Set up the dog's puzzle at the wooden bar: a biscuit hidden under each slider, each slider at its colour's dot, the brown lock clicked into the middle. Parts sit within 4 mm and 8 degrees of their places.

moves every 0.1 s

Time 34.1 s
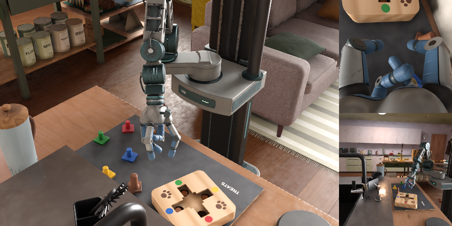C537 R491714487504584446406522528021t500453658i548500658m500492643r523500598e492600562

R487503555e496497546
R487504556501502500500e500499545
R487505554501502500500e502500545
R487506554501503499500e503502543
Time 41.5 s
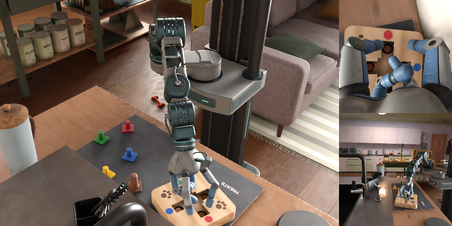C537 R517715433512585450403521512021t500452658i548500658m500493643r523500598e502627528

R480488540500503503500
R476490546500503503500e494480541
R475492548501503503500
R475494549501504503500
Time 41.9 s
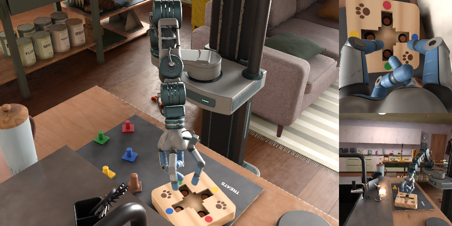C537 R507711452506586449403517517021t500452658i548500658m500493643r523500598e500619545

R475496549501504503500
R474496549501503503500
R475496549501503503500
R475497549500504503500
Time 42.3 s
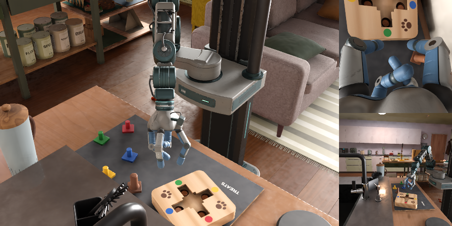C537 R497709473500586449403513522021t500452658i548500658m500493643r523500598e498610561

R475498549500504503500e499487539
R474499549501504503500e500490538
R475499549501503503500
R475499548501503503500
